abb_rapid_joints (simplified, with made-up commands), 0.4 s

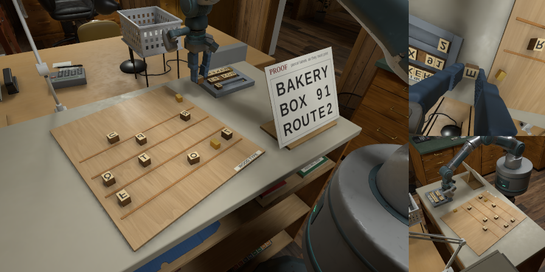R joints 7 56 67 0 57 -2, 725 -84 80, 0 0 -100, 9 100 0, 26. Torso joints 222. Base. Camera 140 489 514, 51 -55 -66, -72 -70 3
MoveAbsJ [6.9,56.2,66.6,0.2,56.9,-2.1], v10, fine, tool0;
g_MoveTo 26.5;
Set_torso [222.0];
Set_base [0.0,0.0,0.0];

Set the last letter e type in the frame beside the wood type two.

MoveAbsJ [11.1,55.3,68.8,0.2,55.3,33.4], v150, fine, tool0;
g_MoveTo 18.5;
Set_base [0.0,-0.1,0.0];
